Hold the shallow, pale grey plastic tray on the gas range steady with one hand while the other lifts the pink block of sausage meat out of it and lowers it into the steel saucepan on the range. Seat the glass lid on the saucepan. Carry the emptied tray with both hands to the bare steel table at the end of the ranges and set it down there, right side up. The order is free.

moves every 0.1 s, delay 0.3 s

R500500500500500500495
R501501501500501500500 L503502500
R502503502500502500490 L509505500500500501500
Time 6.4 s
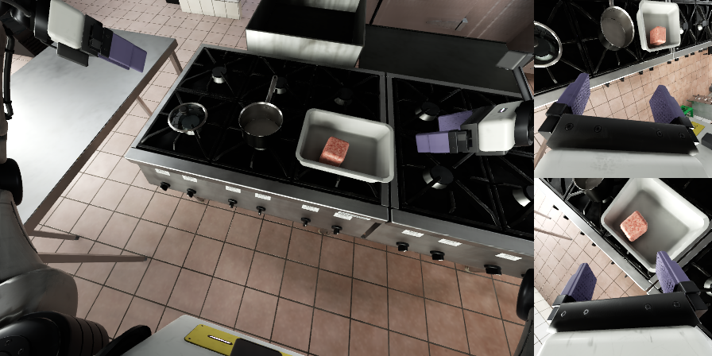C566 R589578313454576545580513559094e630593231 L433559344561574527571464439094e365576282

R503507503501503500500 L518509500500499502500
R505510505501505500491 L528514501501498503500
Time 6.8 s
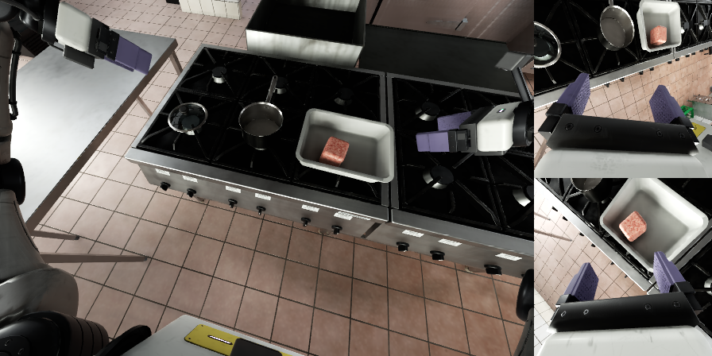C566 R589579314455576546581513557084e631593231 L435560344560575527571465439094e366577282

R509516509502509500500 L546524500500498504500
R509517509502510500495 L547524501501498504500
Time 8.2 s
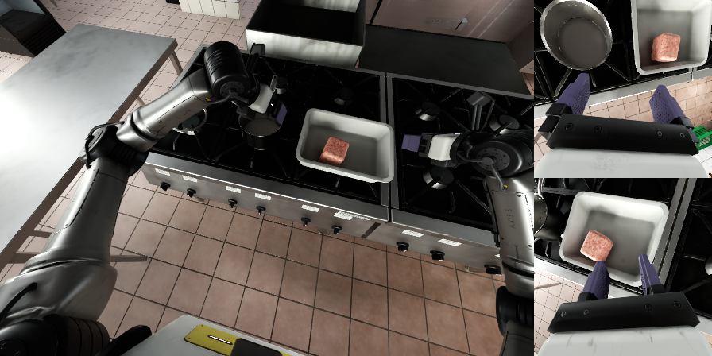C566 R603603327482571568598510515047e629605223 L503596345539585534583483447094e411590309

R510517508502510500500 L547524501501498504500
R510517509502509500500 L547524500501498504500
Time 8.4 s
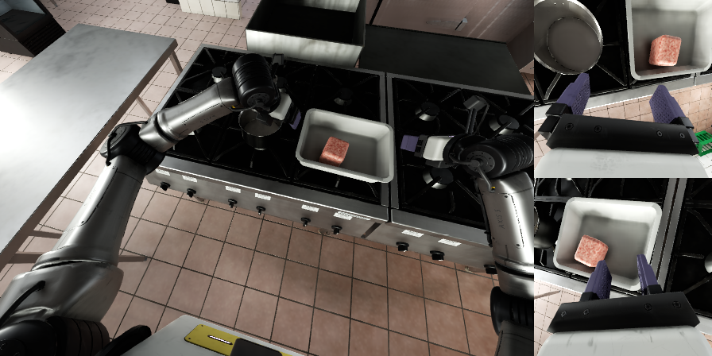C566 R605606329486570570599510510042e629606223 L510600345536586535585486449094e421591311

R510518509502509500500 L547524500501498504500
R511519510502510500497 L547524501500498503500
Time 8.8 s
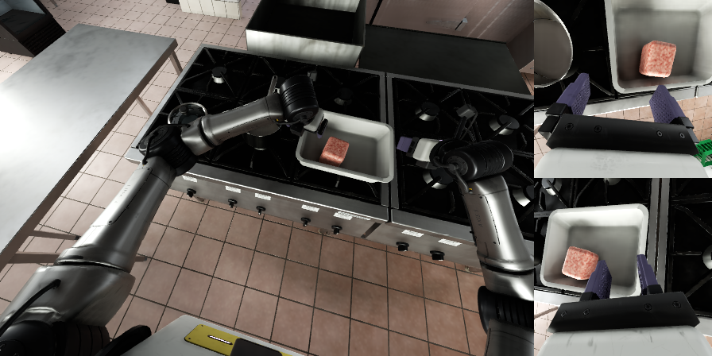C566 R609613332497568573599510496042e627610223 L531611346529588537587492451094e441593311

R511520509502509500500 L543522501501498503500
R510518509502508500500 L538520500
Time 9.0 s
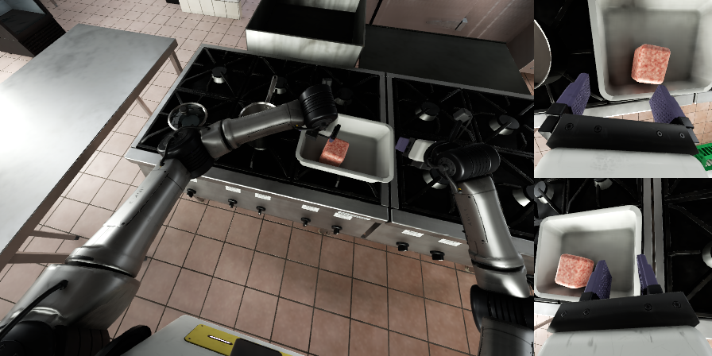C566 R611618334502567574599510488042e625613224 L541616346526589538588494452094e452594310

R508514507501506500500 L529515500500499502500
R505509505501504500500 L520510501
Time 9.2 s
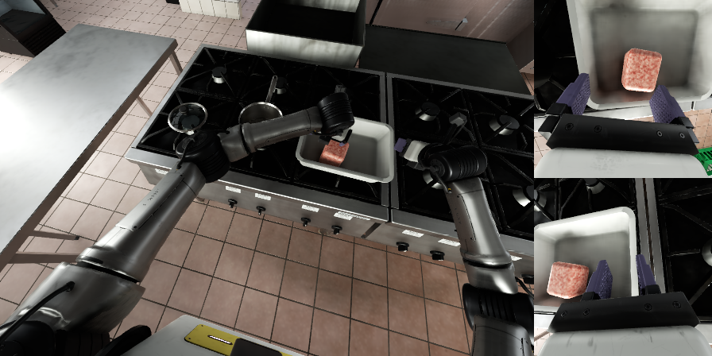C566 R614622337507566575598510482039e623615225 L551621346524589538588497453094e463593308

R503505502 L511505501
hold
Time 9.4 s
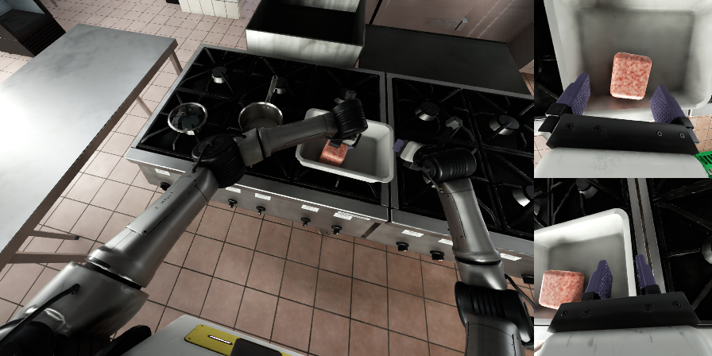C566 R616627339512565575596511475039e621617225 L561626346521590539589499454094e472593304

R500500500
hold
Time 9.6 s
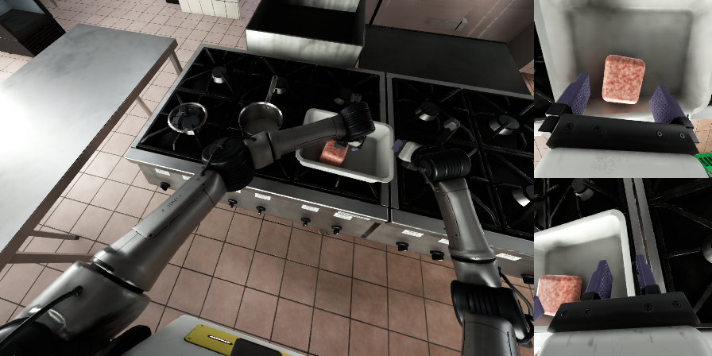C566 R617628340514564575596511473039e620618226 L565628346520590539589500455094e478592302

hold
R500500501 L500501501
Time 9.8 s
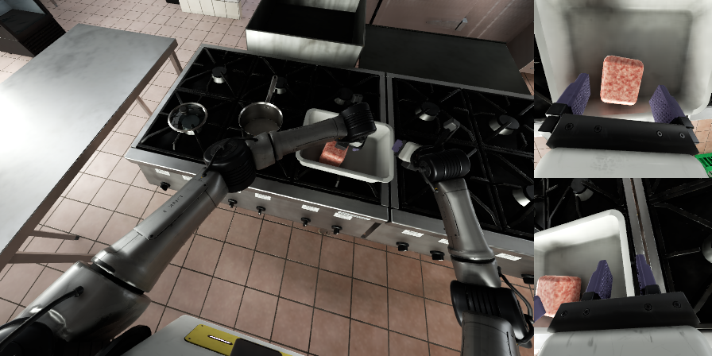C566 R618629340514564575596511473039e620618226 L565628346520590539589500455094e479592301

R500503503 L501504502
R501505506500501500497 L503508503
R501510509 L503515504
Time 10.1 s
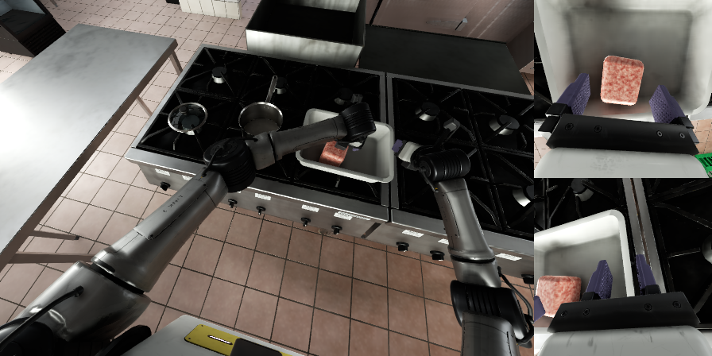C566 R618629340514564575596511473039e620618226 L565628346520590539589500455094e479592301

R501513511 L503520504
R502516510 L501523502
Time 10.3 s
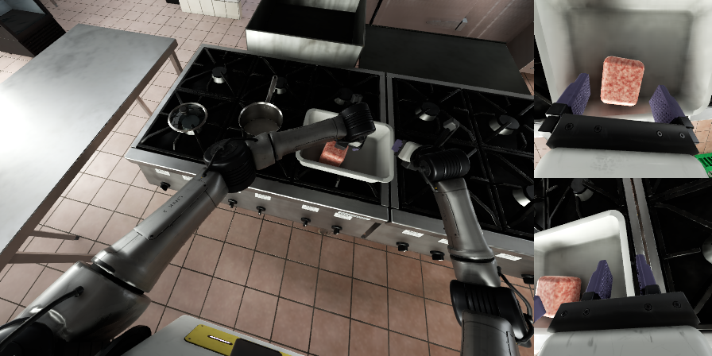C566 R618629341514564575596511473039e620618227 L566629347520590539589500455094e480592301

R502517508500500499497 L501523500501500500497
R501518507500500499497 L500522500
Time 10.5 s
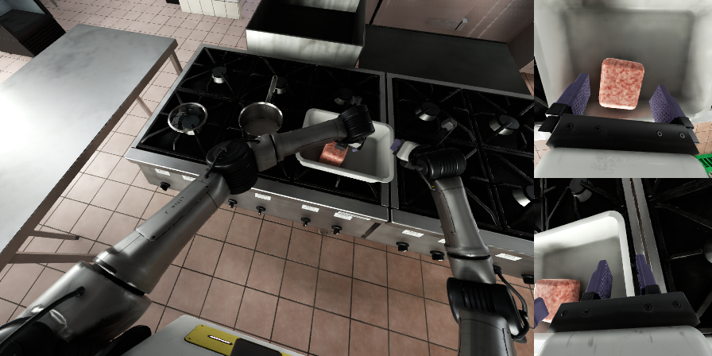C566 R618631342515564575595511472039e619619228 L566632348520590539589500454094e481593300

R501516505 L500520500
R501512504500500500497 L500515500
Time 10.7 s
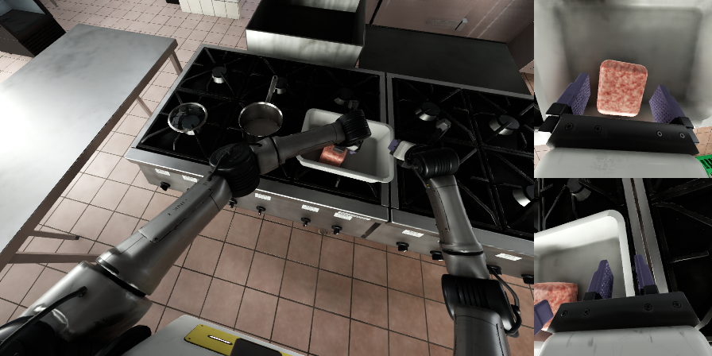C566 R618635345515564575595511472036e617620230 L567637348520590539589500455094e482595299

R501508503 L500510500
R500504501500500500497 L500505500500500500497
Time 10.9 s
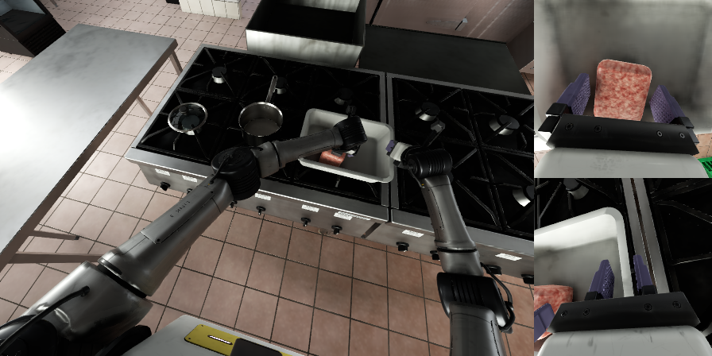C566 R619638346516564575595510472033e616621231 L567642348520590539589500455094e483597297

hold
R500500500500500500497 L500500500500500500497
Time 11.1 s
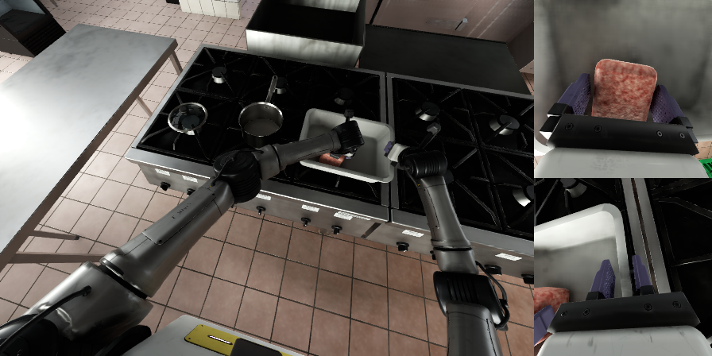C566 R619641347515564575595510472030e615622231 L567645348520590539589500455091e483598297

hold
R500500500500500500497 L500500501500500500497
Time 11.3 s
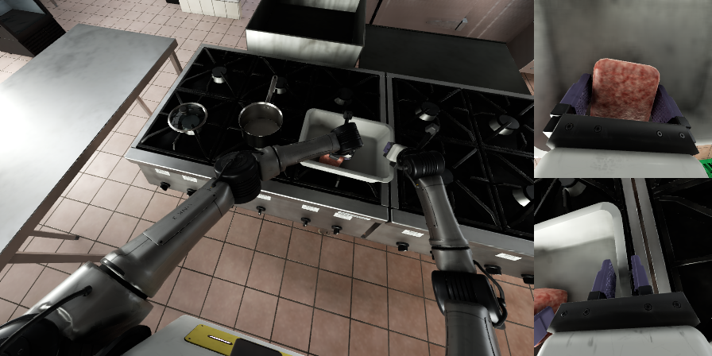C566 R619642348515564575595510472027e614622232 L567647348520590539589500455088e483599296

R500500500
R500500500500500500497 L500499500500500500497
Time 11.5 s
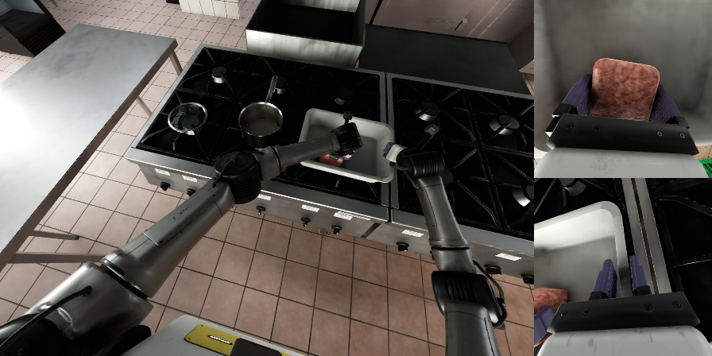C566 R619642347515564575595510472024e614622232 L567647348520590539589500455085e483599296

hold
R500500500500500500497 L500499500500500500497
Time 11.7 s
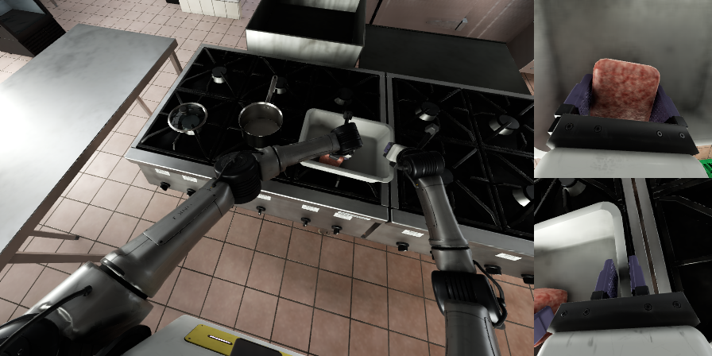C566 R619642348515564575595510472021e614622232 L567647348520590539589500455082e483599296

hold
R500500500500500500497 L500500500500500500497
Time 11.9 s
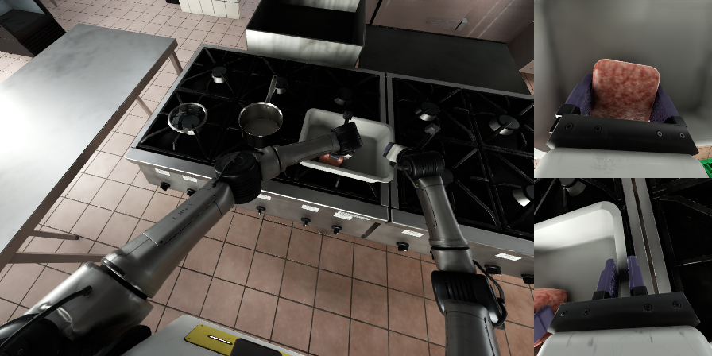C566 R619642348515564575595510472018e614622232 L567647348520590539589500455080e483599296

L500500500500500500497
L500500500500500500497
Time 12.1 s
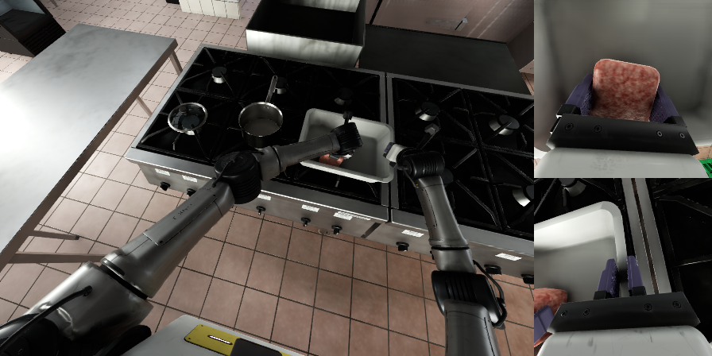C566 R619642348515564575595510472016e614622232 L567647348520590539589500455079e483599296

L500500500500500500497
L500500500500500500497
L500500500500500500497
hold
L500500500500500500497
hold
L500497500
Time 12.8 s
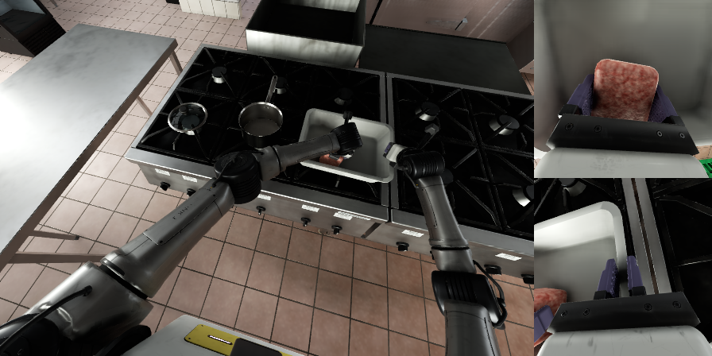C566 R619642348515564575595510472016e614622232 L567647348520590539589500455076e483599296

L500493500500500500497
L500484500
R500500500500500500500 L499473501
L497461502
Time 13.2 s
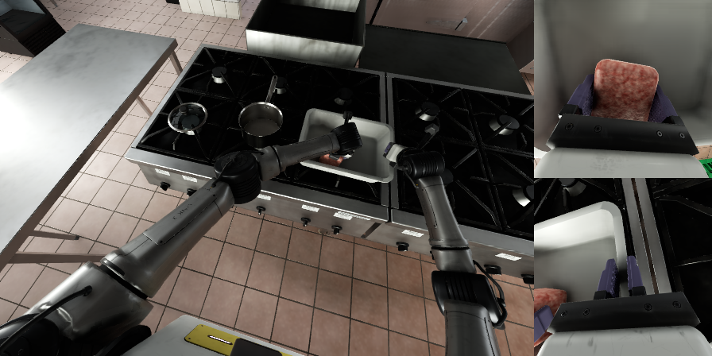C566 R619642348515564575595510472016e614622232 L567647348520590539589500455076e483599296

L495452503
L490451505
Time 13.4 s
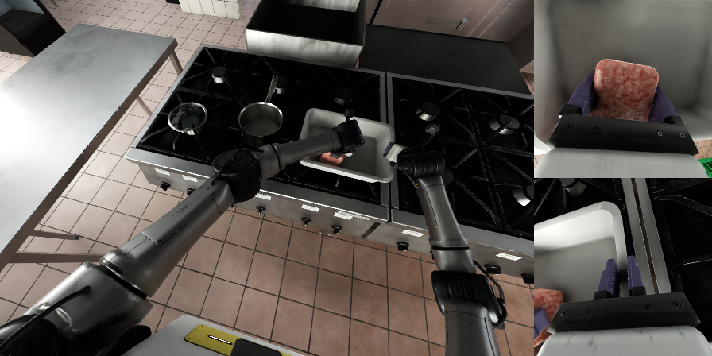C566 R619642348515564575595510472016e614622232 L567643348520590539589500455076e483598297

L483457509500499500500
L474467513
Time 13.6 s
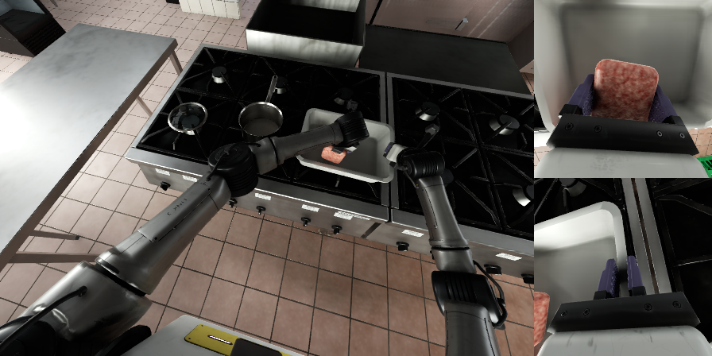C566 R619642347515564575595510472016e614622231 L566637348520590539589500455076e481595299

L465479517500498500500
L456489521500497500500e463505513
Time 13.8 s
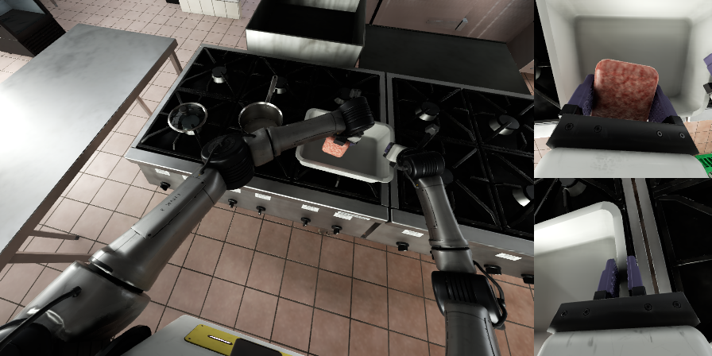C566 R619642347515564575595511472016e614622231 L563624350520590539589500455076e479590302

L451496524500497500500e459507512
L449499524500498500500
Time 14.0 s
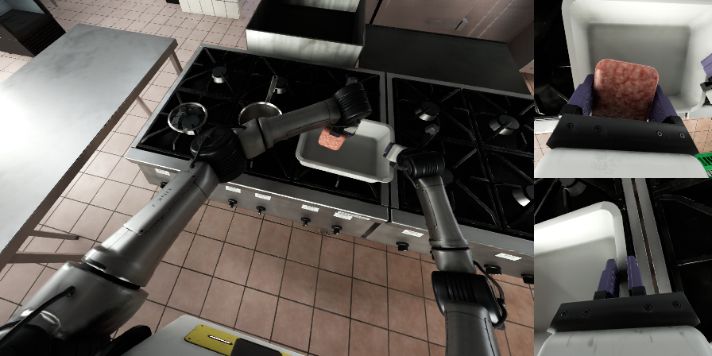C566 R619642347515564575595511472016e614622231 L557618353520590540590500455076e474587305

L449499525500498500500
L449499525500497500500
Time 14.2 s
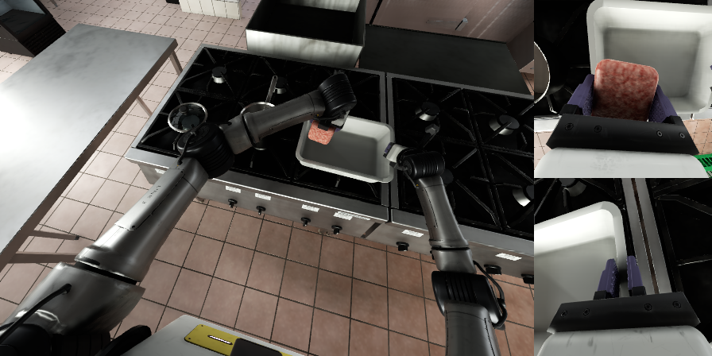C566 R619642347515564575595511472016e614622231 L550617356519590540590500457076e466588308

L449499525500497500500
L449499524500498500500
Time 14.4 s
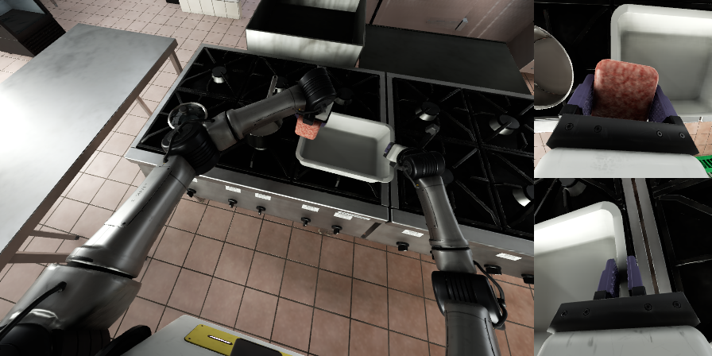C566 R619642347515564575595511472016e614622231 L536617362518590540591500459076e456589310

L449499524500498500500
L452499522500497500500
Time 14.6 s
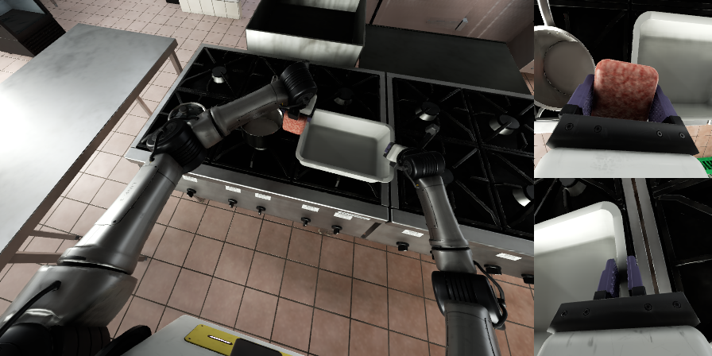C566 R619642347515564575595511472016e614622231 L527617367517590541592500461076e447590312

L458498520
L468498516500498501500
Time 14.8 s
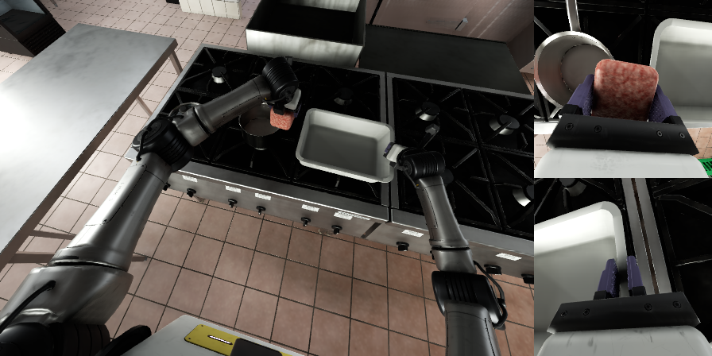C566 R619642347515564575595511472016e614622231 L514617373517590541593500462076e439590312

L478498511
L488498506500499500500
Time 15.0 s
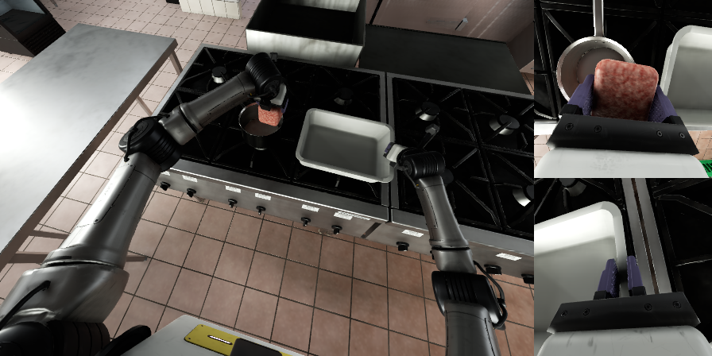C566 R619642347515564575595511472016e615622231 L504617378516590541593500464076e432590312

hold
hold
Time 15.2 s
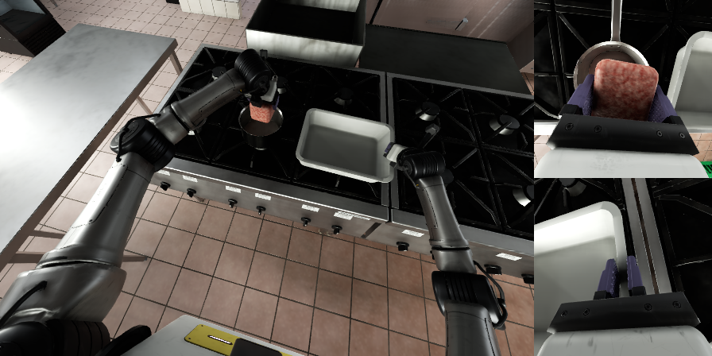C566 R619642347515564575595511472016e615622231 L497617381515590541594500465076e427590312

hold
L500498500
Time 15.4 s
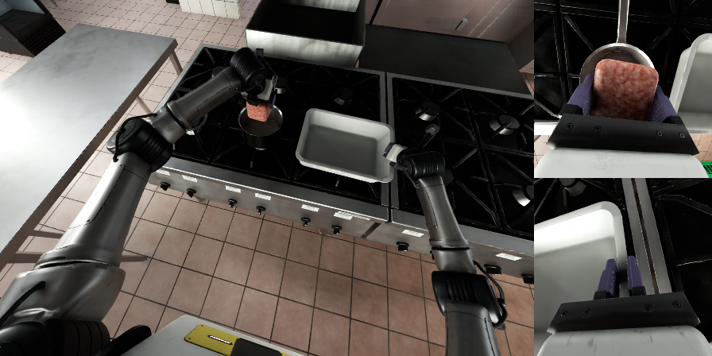C566 R619642347515564575595511472016e614622231 L495617382515590541594500466076e426589312

hold
hold
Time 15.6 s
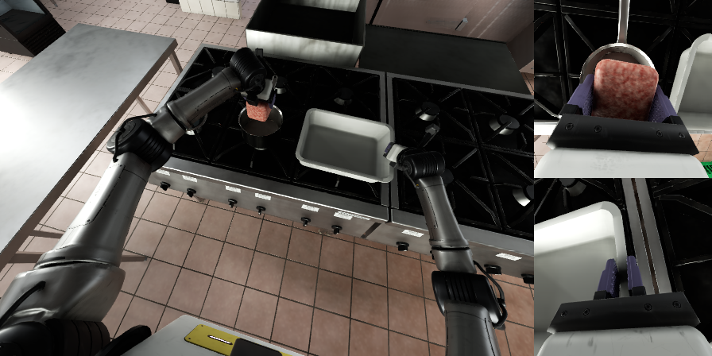C566 R619642347515564575595511472016e614622231 L495617382515590541594500466076e426589312

L500504500
L500511500
L500521500
L501528500
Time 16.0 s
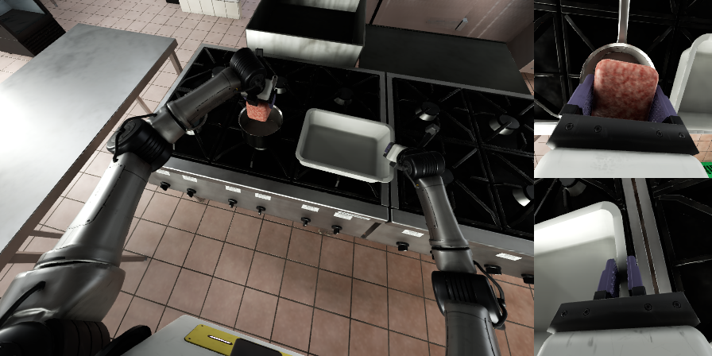C566 R619642347515564575595511472016e614622231 L495618382515590541594500466076e426589312

L501534500
L500534500
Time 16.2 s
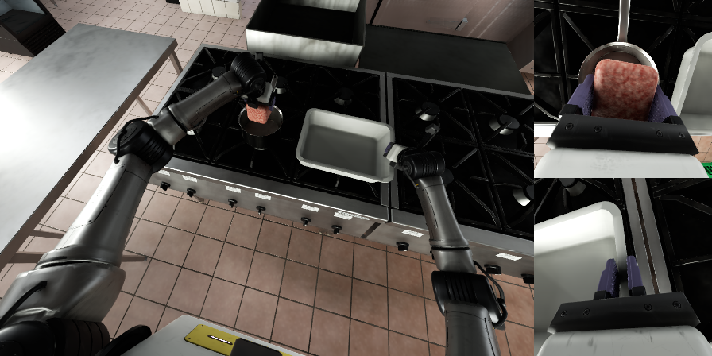C566 R619642347515564575595511472016e614622231 L495621382515590541594500466076e425591312

L499532500
L499528500
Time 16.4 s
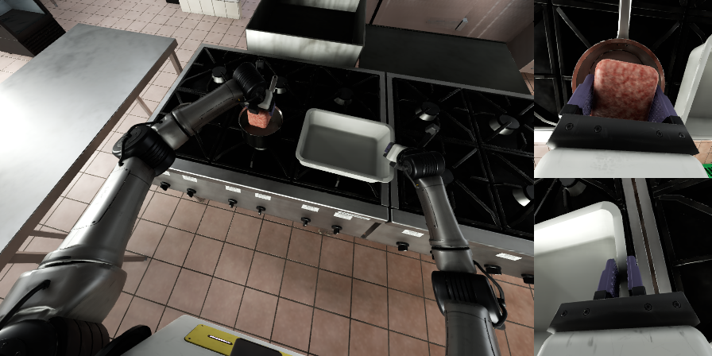C566 R619642347515564575595511472016e614622231 L495628382515590541594500466076e426594311

L500520500
L500514500
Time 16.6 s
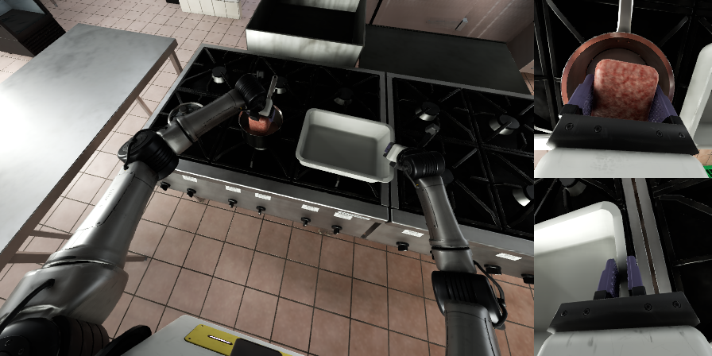C566 R619642347515564575595511472016e614622231 L495634382515590541594500466076e426597310

L500507500
L500504500
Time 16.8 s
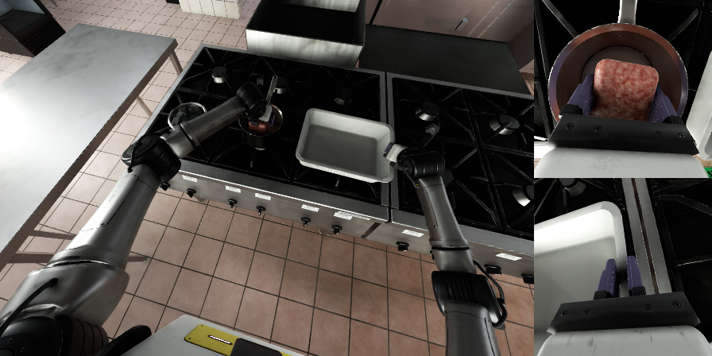C566 R619642347515564575595511472016e614622231 L495641382515590541594500466076e427600309

hold
L500499500
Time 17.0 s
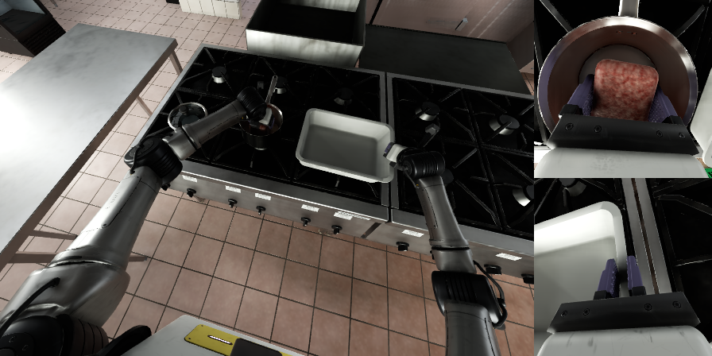C566 R619642347515564575595511472016e614622232 L495645382515590541594500466076e427602308

hold
hold
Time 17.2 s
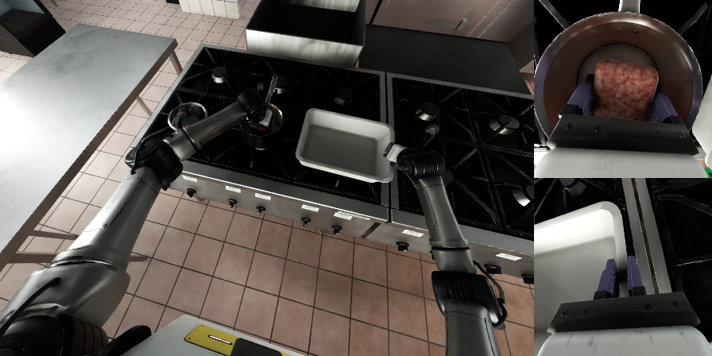C566 R619642347515564575595511472016e614622231 L495646382515590541594500466076e428602308

L500500501500500500518
hold
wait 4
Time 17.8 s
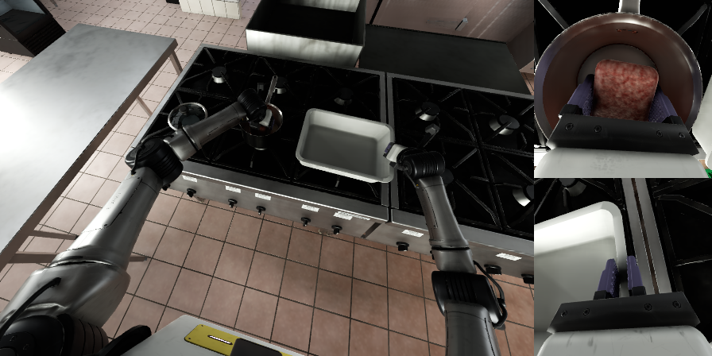C566 R619642347515564575595511472016e614622231 L495646382515590541594500466076e428602308

hold
hold
